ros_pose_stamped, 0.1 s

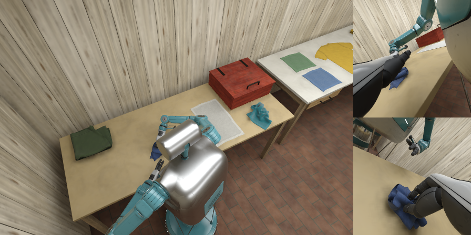R 430 -129 836, -9 30 -95, -29 91 31, 6, tips 15 34 125, 21 55 126, 1 54 125. L 246 38 856, -7 -52 -85, -52 75 -41, 29, tips 56 -104 74, 27 -144 96, 4 -153 102. Base. Camera -281 397 2299, 43 -44 -78, -75 -66 -4
right_pose: {position: {x: 0.4303, y: -0.1295, z: 0.8356}, orientation: {x: 0.151, y: -0.976, z: -0.156, w: 0.021}}
right_gripper: {position: 0.0055}
right_thumb: {thumb_x: 0.0150, thumb_y: 0.0343, thumb_z: 0.1248}
right_index: {index_x: 0.0210, index_y: 0.0552, index_z: 0.1265}
right_middle: {middle_x: 0.0009, middle_y: 0.0545, middle_z: 0.1255}
left_pose: {position: {x: 0.2458, y: 0.0382, z: 0.8563}, orientation: {x: 0.250, y: -0.929, z: 0.251, w: 0.105}}
left_gripper: {position: 0.0295}
left_thumb: {thumb_x: 0.0556, thumb_y: -0.1039, thumb_z: 0.0744}
left_index: {index_x: 0.0268, index_y: -0.1438, index_z: 0.0964}
left_middle: {middle_x: 0.0039, middle_y: -0.1530, middle_z: 0.1024}
base: {forward: 0.0000, left: 0.0000, turn_left: 0.000}

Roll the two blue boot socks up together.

right_pose: {position: {x: 0.4316, y: -0.1321, z: 0.8481}, orientation: {x: 0.156, y: -0.983, z: -0.093, w: 0.011}}
right_gripper: {position: 0.0000}
right_thumb: {thumb_x: 0.0200, thumb_y: 0.0753, thumb_z: 0.1038}
right_index: {index_x: 0.0189, index_y: 0.0263, index_z: 0.1115}
right_middle: {middle_x: 0.0046, middle_y: 0.0410, middle_z: 0.1178}
left_pose: {position: {x: 0.2434, y: 0.0458, z: 0.8583}, orientation: {x: 0.250, y: -0.928, z: 0.253, w: 0.109}}
left_gripper: {position: 0.0294}
left_thumb: {thumb_x: 0.0547, thumb_y: -0.1039, thumb_z: 0.0744}
left_middle: {middle_x: 0.0037, middle_y: -0.1534, middle_z: 0.1019}
base: {forward: -0.0001, left: 0.0001, turn_left: 0.000}
